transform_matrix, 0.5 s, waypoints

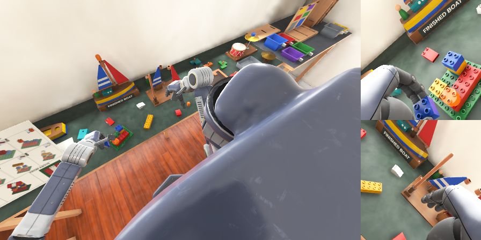R 379 -339 203, 0 0 -100, 100 0 0, 96, tips 15 -12 123, 21 106 124, 4 106 125, -13 107 122, -28 104 102. L 513 48 92, 2 -1 -100, -96 27 -3, 25, tips 15 -27 124, 23 -67 125, 5 -67 125, -10 -43 55, -22 -42 51. Base. Camera 78 -49 726, 34 -37 -87, -73 -68 0
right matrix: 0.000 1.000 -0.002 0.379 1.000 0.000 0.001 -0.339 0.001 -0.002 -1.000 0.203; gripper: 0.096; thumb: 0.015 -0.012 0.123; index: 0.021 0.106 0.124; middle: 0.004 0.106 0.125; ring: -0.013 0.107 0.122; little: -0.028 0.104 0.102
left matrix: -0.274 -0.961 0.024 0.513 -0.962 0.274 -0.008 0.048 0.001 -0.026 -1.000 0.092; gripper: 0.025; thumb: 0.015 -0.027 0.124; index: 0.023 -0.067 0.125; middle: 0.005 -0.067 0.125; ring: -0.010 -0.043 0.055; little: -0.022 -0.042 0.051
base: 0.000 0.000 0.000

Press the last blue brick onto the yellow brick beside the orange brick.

left matrix: 0.135 -0.990 0.030 0.549 -0.991 -0.135 0.005 0.011 -0.001 -0.031 -1.000 0.100; gripper: 0.011; thumb: 0.019 -0.065 0.107; index: 0.021 -0.046 0.118; middle: 0.005 -0.050 0.117; little: -0.021 -0.041 0.051
